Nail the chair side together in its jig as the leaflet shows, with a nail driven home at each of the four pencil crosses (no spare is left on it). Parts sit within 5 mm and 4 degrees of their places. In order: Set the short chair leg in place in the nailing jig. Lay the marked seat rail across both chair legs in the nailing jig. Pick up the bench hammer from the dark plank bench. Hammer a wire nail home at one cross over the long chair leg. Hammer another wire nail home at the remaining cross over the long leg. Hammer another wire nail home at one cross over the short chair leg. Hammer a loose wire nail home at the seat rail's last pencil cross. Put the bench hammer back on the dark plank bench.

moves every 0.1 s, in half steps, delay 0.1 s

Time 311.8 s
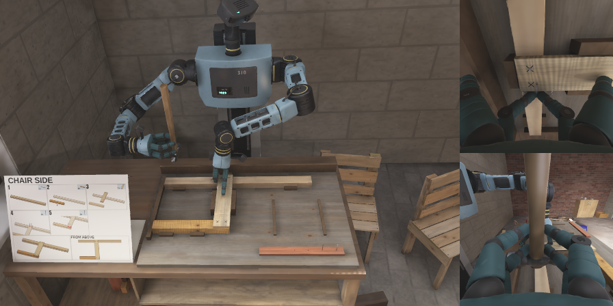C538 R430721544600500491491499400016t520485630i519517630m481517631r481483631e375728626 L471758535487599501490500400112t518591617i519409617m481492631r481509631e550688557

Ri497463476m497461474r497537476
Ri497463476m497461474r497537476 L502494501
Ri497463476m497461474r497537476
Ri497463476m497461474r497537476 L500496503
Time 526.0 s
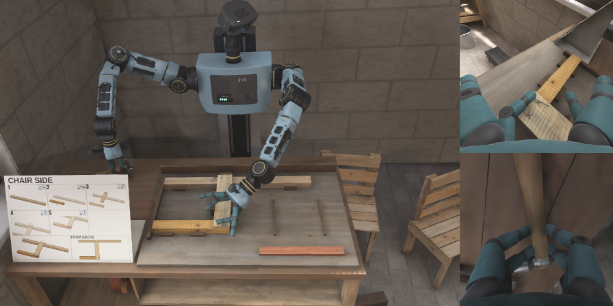C538 R365763561500600500470500595016t518487629i519519631m481525633r481491627e371669628 L469749475425552459442479579112t519591616i519409617m481492632r481558631e545688558

R502528504i503462477m504457477r503533473
R503522503i503462477m504457477r503532473
R503514503i503462477m504457477r503532473
R503508503i503462477m504457477r503532473
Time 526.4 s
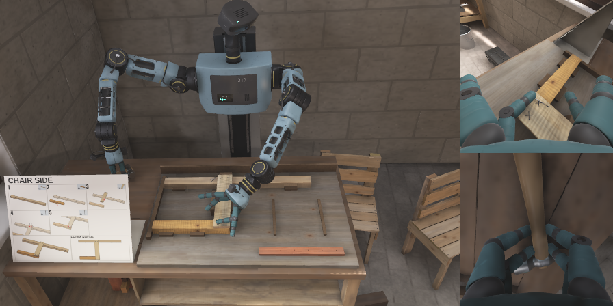C538 R364768561500600500470500595016t518487629i519519631m481525633r481491627e370671626 L469749475425552459442479579112t519591616i519409617m481492632r481558631e545688558

R503502503i503462477m504457477r503533473
Ri503462477m504457477r503533473
Ri503462477m504457477r503532473
Ri503462477m504457477r503532473
Ri503462477m504457477r503532473
Ri504462477m504457477r503532473
R500498503t500519491i502468484m502464484r502527480
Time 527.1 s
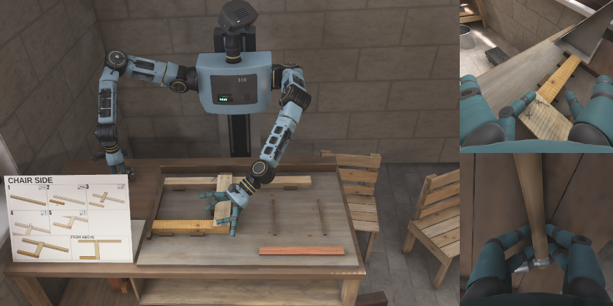C538 R365769561500600500470500595016t518487629i519519631m481525633r481491627e370672626 L469749475425552459442479579112t519591616i519409617m481492632r481558631e545688558

Rt500507497i501487495m501485496r501512494
R503498503t500499500i500501500m500501500r500499500
R503498503t500497500i500503500m500503500r500497500
Rt500496500i500505500m500505500r500496500
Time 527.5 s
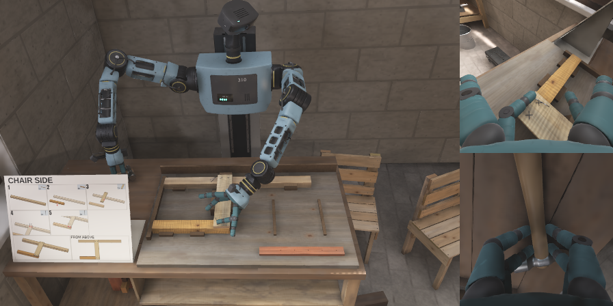C538 R365769561500600500470500595021t518485629i519522632m481527633r481488627e370672626 L469749475425552459442479579112t519591616i519409617m481492632r481558631e545688558

Rt500483501i500514499m500512498r500481502
Rt501481502i500515499r500478503
Ri500511499m500507498r500481503
Rm500502499r500489502
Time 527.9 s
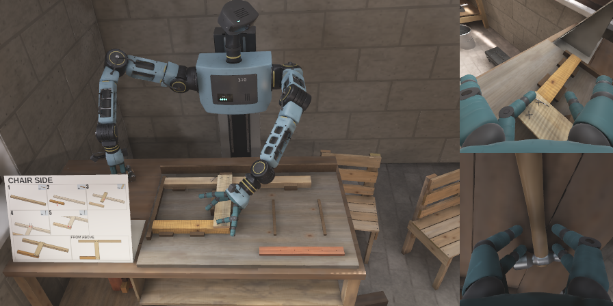C538 R365769561500600500470500595052t518467631i519535631m481537632r481470630e370672626 L469749475425552459442479579112t519591616i519409617m481492632r481558631e545688558

Ri500501500m500499499
Rt500499500
Rr500498500
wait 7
R502496501
R502492501
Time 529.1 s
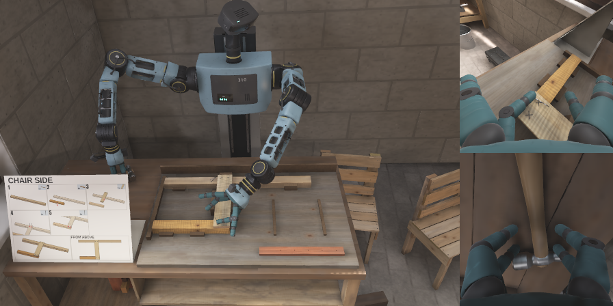C538 R365769561500600500470500595056t519464631i519536631m481536631r481464631e370672626 L469749475425552459442479579112t519591616i519409617m481492632r481558631e545688558

R502484501
R502474504e507484504
R502454504
R503438503
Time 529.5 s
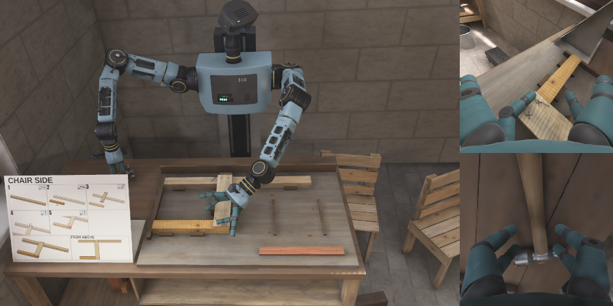C538 R364765561500600499470501595056t519464631i519536631m481536631r481464631e371669627 L469749475425552459442479579112t519591616i519409617m481492632r481558631e545688558

R503422503
R502416501
R502426501
R503446503
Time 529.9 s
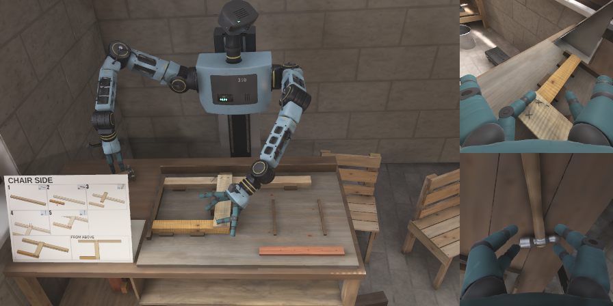C538 R365753561500600499470501595056t518464631i519536631m481536631r481464631e373665630 L469749475425551459442479579112t519591616i519409617m481492632r481558631e545688558

R503470503500500500500
hold
R500496503
hold
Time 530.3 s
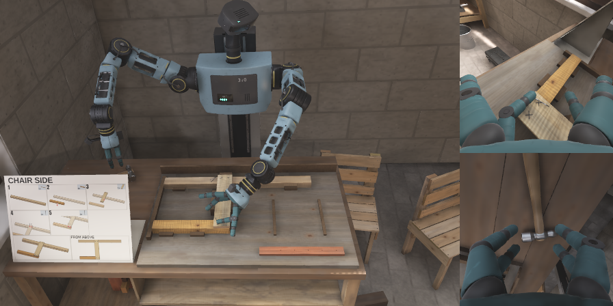C538 R365748561500600499470501595056t519464631i519536631m481536631r481464631e374663632 L469749475425552459442479579112t519591616i519409617m481492632r481558631e545688558

hold
R503498503 Lm500493500r500495500
Lm500494499r500486502
Lm500487502r500484502
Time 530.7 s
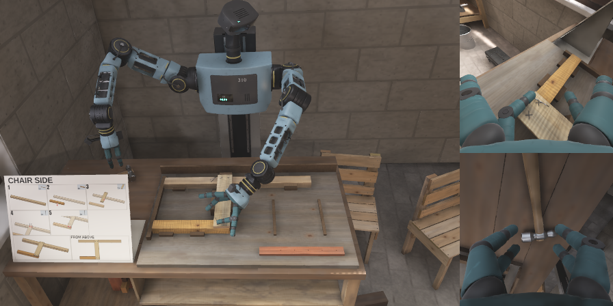C538 R365748561500600499470501595056t519464631i519536631m481536631r481464631e374663632 L469749475425552459442479579112t519591616i519409617m481490632r481556631e545688558

Lm500484504r500484502
Lm500484503r500484500
Lm500484502r500485500
Lm500484501r500486500
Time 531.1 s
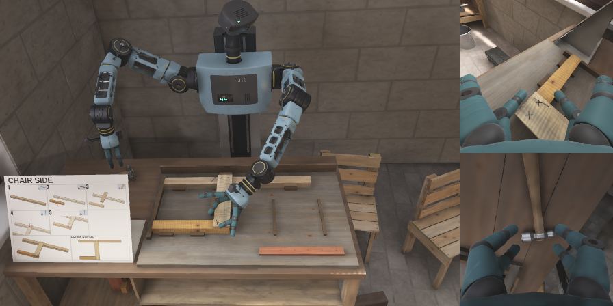C538 R365748561500600499470501595056t519464631i519536631m481536631r481464631e374663632 L469749475425552459442479579112t519591616i519409617m481472635r481535633e545688558

Lm500483500r500488500
Lm500483499r500488500
Lm500483498r500488499
Lm500483497r500488499
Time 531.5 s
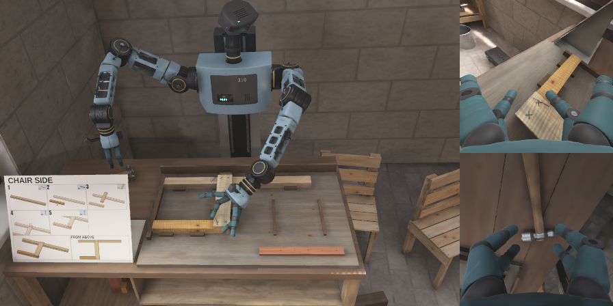C538 R365748561500600499470501595056t518464631i519536631m481536631r481464631e374663632 L469749475425552459442479579112t519591616i519409617m481455635r481522633e545688558

Lm500484496r500488498
Lm500484495r500491498
Lm500484494
Lm500484493
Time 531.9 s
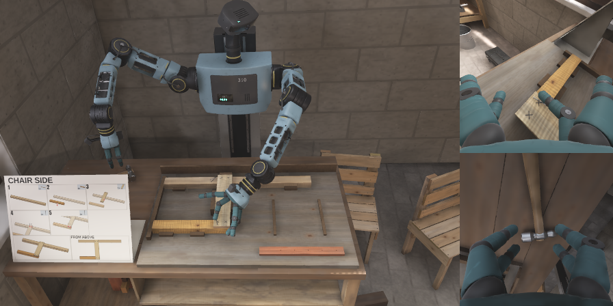C538 R365748561500600499470501595056t518464631i519536631m481536631r481464631e374663632 L469749475425552459442479579112t519591616i519409617m481437631r481510632e545688558

Lm500487494
L502498501m500490495
Lm500493496
Lm500494497
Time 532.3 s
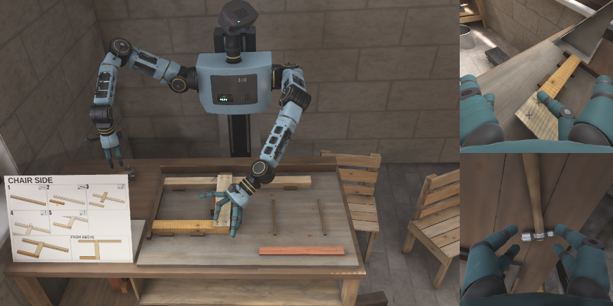C538 R365748561500600499470501595056t519464631i519536631m481536631r481464631e374663632 L469749475425552459442479579112t519591616i519409617m481421624r481509631e545688558

Lm500495497
Lm500496498
Lm500496498
L500500500503502500500m500496498
L494502498506506500500m500496498
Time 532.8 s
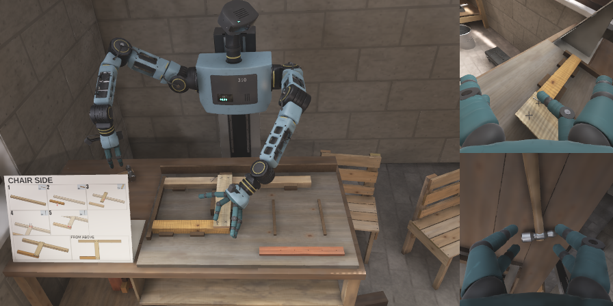C538 R365748561500600499470501595056t518464631i519536631m481536631r481464631e374663632 L469749475425552459442479579112t519591616i519409617m481415620r481509631e544688558

L491504498508508499500
L493508499507506498500m500499499
L499510502
L500512503m500499499
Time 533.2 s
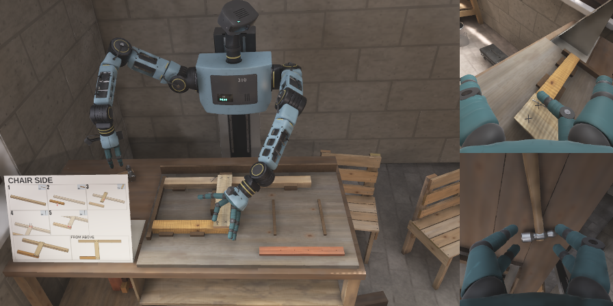C538 R365748561500600499470501595056t518464631i519536631m481536631r481464631e374663632 L467751474424554464445476580112t519591616i519409617m481412619r481509631e540692558

L503512503m500500499
L503510503
L506508502
L507504504
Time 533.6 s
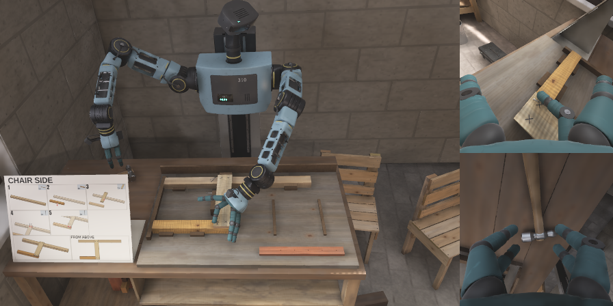C538 R365747561500600499470501595056t518464631i519536631m481536631r481464631e374663632 L467753474424554464445476580112t519591616i519409617m481412618r481509631e540694558

L510500503
L510498503m500500501
L510498503r500499500
L509498505
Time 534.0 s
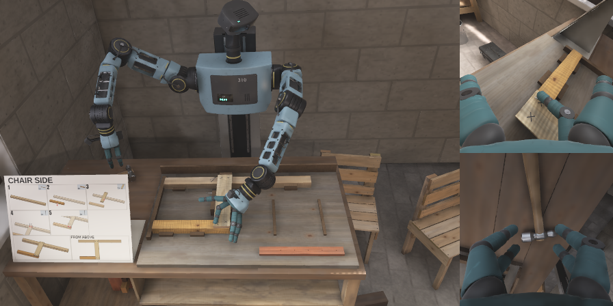C538 R365748561500600499470501595056t519464631i519536631m481536631r481464631e374663632 L468753474424554464445476580112t519591616i519409617m481412618r481509631e541694558

L509498505
L510498503r500498500
L510498503
L510498503
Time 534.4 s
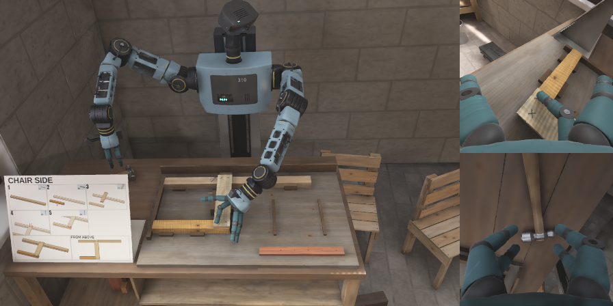C538 R365748561500600499470501595056t519464631i519536631m481536631r481464631e374663632 L470753475424554464445476580112t519591616i519409617m481412619r481508631e543693558

L509500505
Lr500500499
L505500504500502500500
Lr500501499
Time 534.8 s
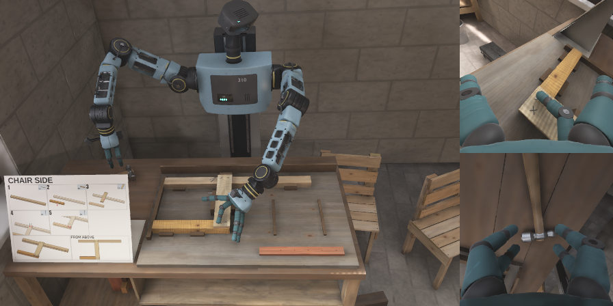C538 R365748561500600499470501595056t518464631i519536631m481536631r481464631e374663632 L471753475424554464445476580112t519591616i519409617m481412619r481507631e544692558

Lr500502500
L503498503
Lr500502501
hold
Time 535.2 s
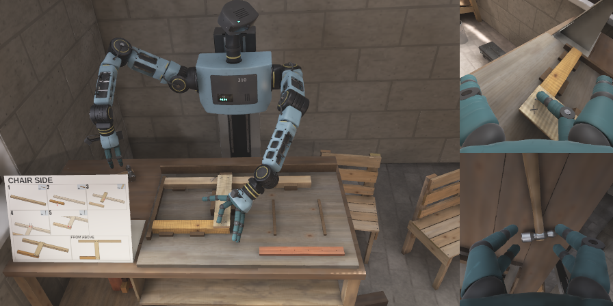C538 R365748561500600499470501595056t519464631i519536631m481536631r481464631e374663632 L471753475424554465446476580112t519591616i519409617m481412619r481508630e544693558

Lr500500501
hold
Lr500499500
Lr500498500
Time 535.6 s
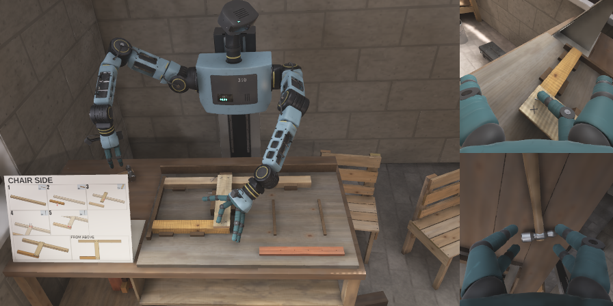C538 R365748561500600499470501595056t519464631i519536631m481536631r481464631e374663632 L471753475424554465446476580112t519591616i519409617m481412619r481509632e544692558

Lr500499500
hold
L500496503r500499499
L499492502
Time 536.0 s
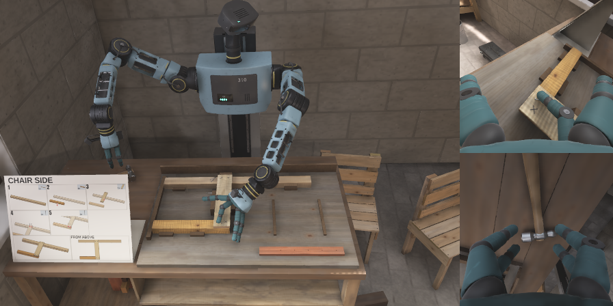C538 R365747561500600499470501595056t518464631i519536631m481536631r481464631e374663632 L471753475424554465446476580112t519591616i519409617m481412619r481508632e544692558

L499488502
L498486506
L494488510
L490492518
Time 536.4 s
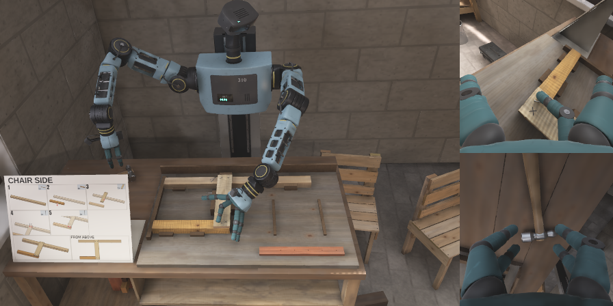C538 R365748561500600499470501595056t519464631i519536631m481536631r481464631e374663632 L470752475424554465446476580112t519591616i519409617m481412619r481507631e543691558

L487494521
L487498521
L491498516
L497498510
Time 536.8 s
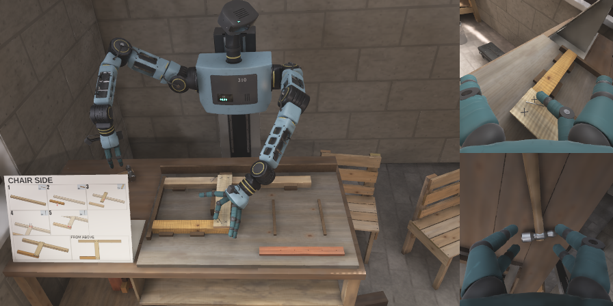C538 R365748561500600499470501595056t519464631i519536631m481536631r481464631e374663632 L468751478424554464446476580112t519591616i519409617m481412619r481507631e544689558

hold
hold
L503502505
L505504510
L505506510
